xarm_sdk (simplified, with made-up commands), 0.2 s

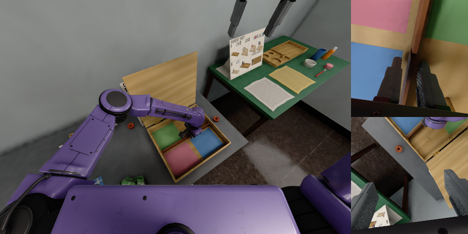R 498 -210 565, 0 0 -100, 0 100 0, 94. L 418 -96 41, 0 0 -100, 85 52 0, 24. Base. Head 0 57. Camera 120 0 709, 54 0 -84, 0 -100 0
right.set_servo_cartesian([498.5, -210.1, 564.7, 180.0, 0.1, 179.9])
right.set_gripper_position(850)
left.set_servo_cartesian([417.8, -96.1, 41.3, -180.0, 0.0, 121.7])
left.set_gripper_position(218)
base.move(0.0, 0.0, 0.0)
head.move(-0.1, 57.4)

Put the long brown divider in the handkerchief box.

right.set_servo_cartesian([498.4, -209.9, 564.7, 180.0, 0.1, 179.9])
left.set_servo_cartesian([417.9, -96.3, 45.2, -180.0, -0.1, 121.6])
head.move(-0.1, 57.3)
